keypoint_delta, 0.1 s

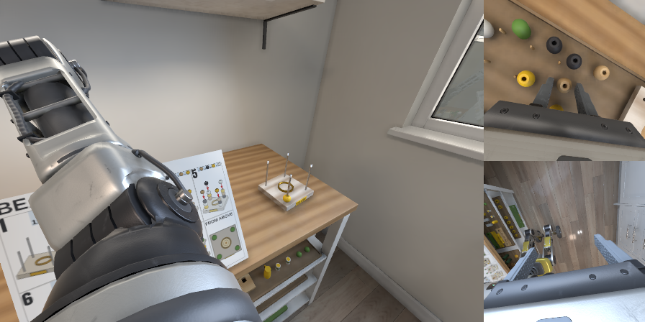R 399 20 -276, 0 100 0, 47 0 -88, 110. L -425 438 510, -29 91 29, 71 0 71, 42. Base. Head 62 30. Camera 466, 0 50 87, 100 0 0

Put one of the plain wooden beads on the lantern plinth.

R500500500 L500500500479500479521500521 E499500
